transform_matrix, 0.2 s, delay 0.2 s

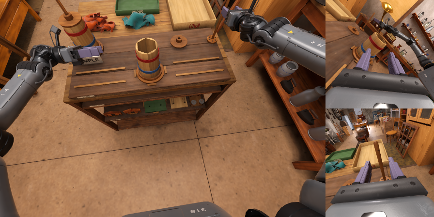R 822 -418 1064, 96 -6 -26, -7 -100 0, 50. L 672 209 1046, 6 -100 -4, -82 -7 57, 50. Base. Camera 215 -8 1453, 36 -5 -93, -14 -99 0
right matrix: 0.260 -0.065 0.963 0.822 -0.019 -0.998 -0.063 -0.418 0.965 -0.002 -0.261 1.064; gripper: 0.050
left matrix: 0.573 -0.817 0.056 0.672 0.002 -0.067 -0.998 0.209 0.819 0.572 -0.037 1.046; gripper: 0.050
base: 0.000 0.000 0.000

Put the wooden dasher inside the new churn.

right matrix: 0.261 -0.065 0.963 0.826 -0.021 -0.998 -0.062 -0.417 0.965 -0.004 -0.262 1.063
left matrix: 0.573 -0.818 0.057 0.672 0.002 -0.068 -0.998 0.209 0.820 0.572 -0.037 1.046
